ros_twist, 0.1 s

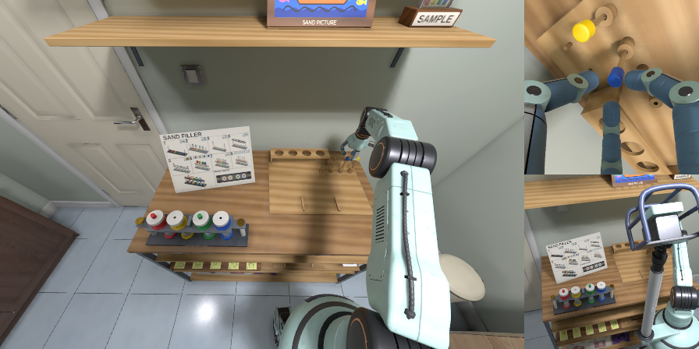R 705 -240 143, 19 -7 -98, -43 89 -14, 28, tips 0 -22 147, 19 11 147, -19 11 147. Base. Head 0 50. Camera 46 210 768, 64 0 -77, 0 -100 0

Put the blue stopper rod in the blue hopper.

twist: {linear: {x: 0.003, y: 0.000, z: -0.057}, angular: {x: 0.00, y: 0.00, z: 0.00}}
gripper: {position: 0.029}
thumb: {thumb_x: 0.000, thumb_y: 0.000, thumb_z: 0.000}
index: {index_x: 0.000, index_y: 0.000, index_z: 0.000}
middle: {middle_x: 0.000, middle_y: 0.000, middle_z: 0.000}
cmd_vel: {linear: {x: 0.000, y: 0.000}, angular: {z: 0.00}}
head: {pan: 0.00, tilt: 0.00}
